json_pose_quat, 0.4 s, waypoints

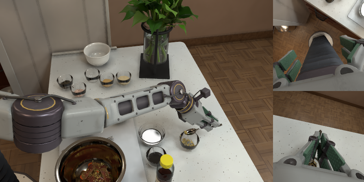R 627 -855 118, 44 -54 -72, -77 -64 0, 6. L 349 -49 347, 0 0 -100, 0 -100 0, 112. Camera -20 -975 851, 60 41 -69, 56 -83 0
{"right": {"position": [0.627, -0.855, 0.118], "rotation": [0.160, 0.838, -0.396, 0.341], "gripper": 0.006}, "left": {"position": [0.349, -0.049, 0.347], "rotation": [0.001, -1.000, 0.000, 0.001], "gripper": 0.112}}

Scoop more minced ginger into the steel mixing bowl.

{"right": {"position": [0.615, -0.859, 0.124], "rotation": [0.234, 0.755, -0.445, 0.422], "gripper": 0.000}, "left": {"rotation": [0.000, -1.000, 0.000, 0.000]}}
